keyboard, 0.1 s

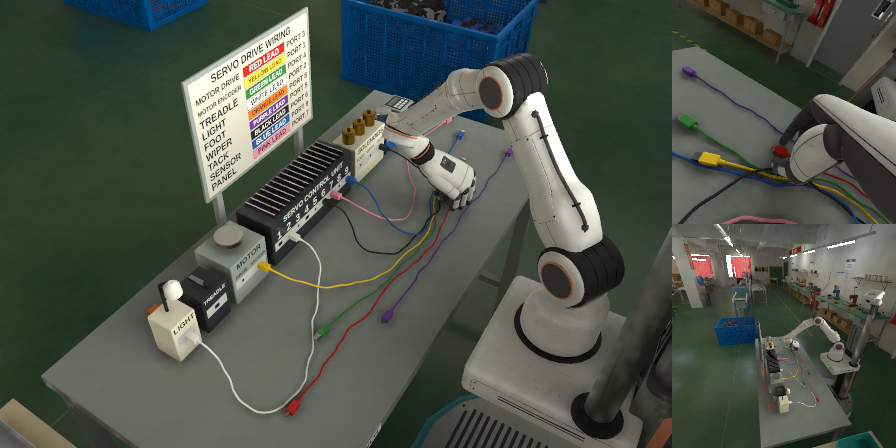R 306 1073 1272, 9 97 24, 92 1 -40, 14, tips 21 41 176, 21 91 178, 9 62 106, -14 57 94, -30 56 84. Base. Camera 1095, -1 67 74, 100 1 0

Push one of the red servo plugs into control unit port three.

> f1 s1
